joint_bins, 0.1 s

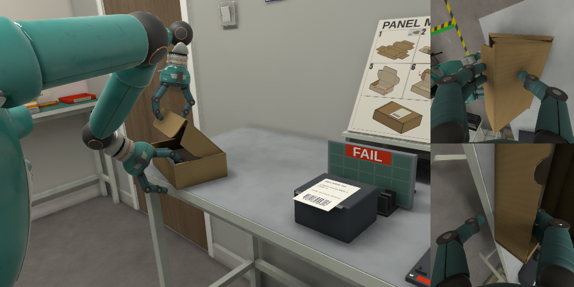R joints 116 12 -116 98 49 -74 138, 497 51 819, 71 -9 -69, 69 -10 72, 61, tips 0 -39 145, 12 40 147, -12 40 147. L joints 106 33 -77 43 -81 104 16, 588 148 961, -24 7 -97, 93 -27 -25, 54, tips 0 36 145, 12 -35 146, -12 -34 146. Torso joints 451. Base. Camera 28 -726 1192, 60 74 -31, 75 -65 -9

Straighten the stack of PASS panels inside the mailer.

128 129 128 129 127 128 129 94 128 128 128 128 127 128 128 127 128 128 128 128 128 128 128 128 107 128 128 128 128 128 128 128 128 128 128 128 128 128
